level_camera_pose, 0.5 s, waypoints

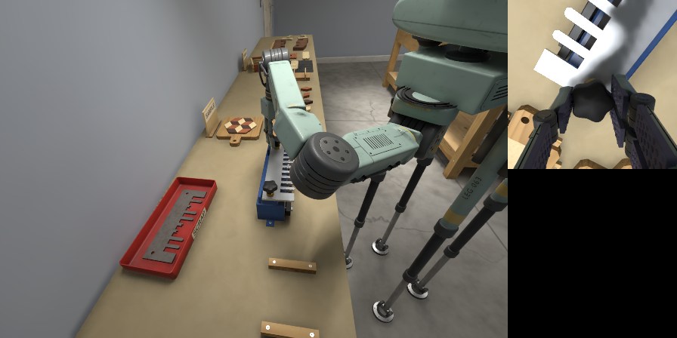R 45 432 663, 0 100 0, -91 0 -41, 36. Base. Camera 565, -5 65 76, 100 8 0
R511608416500600500409500459036 B500500500

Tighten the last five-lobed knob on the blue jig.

R511608416500600500408500460047
